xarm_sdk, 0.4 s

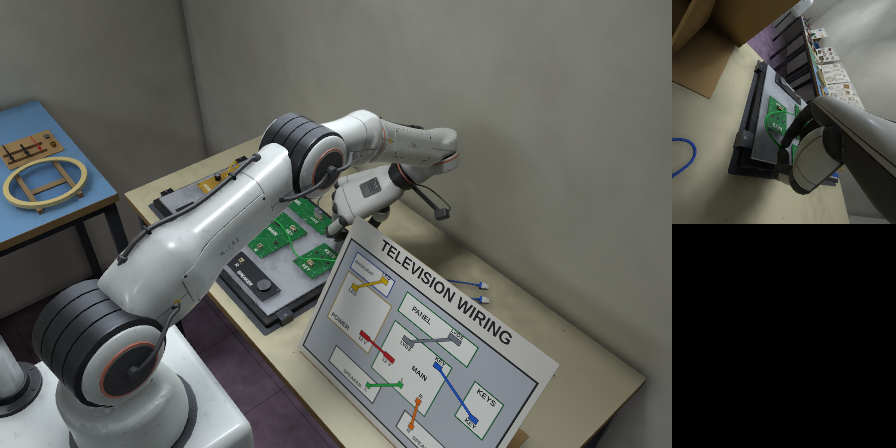R 642 228 51, 3 33 -94, -94 33 8, 0, tips 24 51 154, 26 78 156, 9 64 89, -15 61 79, -31 59 72. Base. Camera 9 -507 967, 47 58 -67, 78 -63 0
arm.set_servo_cartesian([642.2, 228.1, 51.0, 175.0, 18.8, -110.7])
arm.set_gripper_position(0)
arm.move_thumb(24.3, 51.2, 154.0)
arm.move_index(26.2, 77.7, 156.1)
arm.move_middle(9.1, 64.0, 88.7)
arm.move_ring(-14.5, 61.2, 79.2)
arm.move_little(-31.3, 59.4, 72.0)
base.move(0.0, 0.0, 0.0)

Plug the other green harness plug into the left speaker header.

arm.set_servo_cartesian([641.3, 246.3, 38.5, 174.3, 18.2, -115.6])
arm.set_gripper_position(2)
arm.move_thumb(25.3, 58.1, 150.9)
arm.move_index(27.2, 70.9, 152.8)
arm.move_middle(9.1, 64.0, 88.6)
arm.move_ring(-14.8, 61.7, 78.9)
arm.move_little(-30.4, 58.9, 72.4)
base.move(0.0, -0.1, 0.0)
